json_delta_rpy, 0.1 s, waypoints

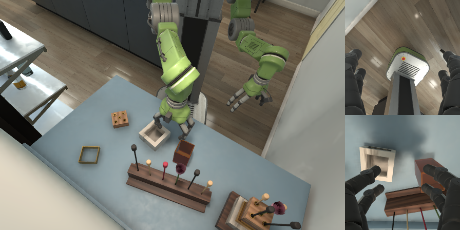R 652 -17 987, 0 0 -100, 36 93 0, 68, tips 18 -42 147, 18 41 147, -18 41 147, -18 -41 147. L 415 283 906, 0 0 -100, 44 -90 0, 126, tips 18 74 147, 18 -74 147, -18 -74 147, -18 74 147. Base. Camera 1003 -5 1580, -56 -3 -83, -16 98 7

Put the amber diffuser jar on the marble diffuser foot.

{"right": {"position": {"x": 1.6, "y": 0.2, "z": -1.1}, "rotation": {"roll": 0.0, "pitch": 0.1, "yaw": 0.0}, "thumb": {"thumb_x": 0.0, "thumb_y": -0.2, "thumb_z": 0.0}, "index": {"index_x": 0.0, "index_y": 0.5, "index_z": 0.8}, "middle": {"middle_x": 0.0, "middle_y": 0.5, "middle_z": 0.8}, "ring": {"ring_x": 0.0, "ring_y": -0.1, "ring_z": 0.1}}, "left": {"position": {"x": 1.5, "y": 0.2, "z": -0.7}, "rotation": {"roll": 0.3, "pitch": -0.4, "yaw": 0.0}}, "base": {"forward": 48.2, "left": -16.7, "turn_left": 5.4}}
